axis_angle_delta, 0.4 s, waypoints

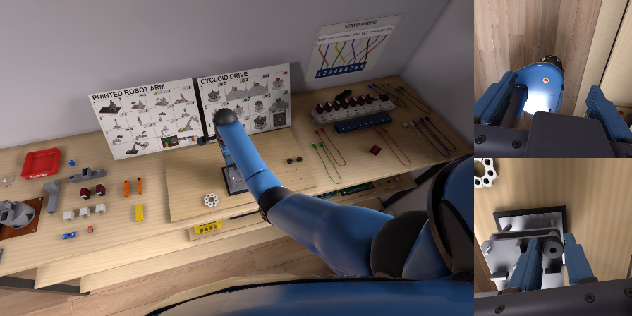R 594 -111 984, 0 0 -100, 100 9 0, 30. L 102 548 1012, 0 1 -100, 100 -8 0, 94. Base. Head -15 57. Camera 98 -18 1758, 53 -14 -84, -26 -97 0

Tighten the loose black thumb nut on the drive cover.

right position: 0.0 -0.1 0.0; rotation: 0.00 0.01 1.00 54.8
left position: 0.0 0.0 0.0
base: 0.0 0.0 0.0
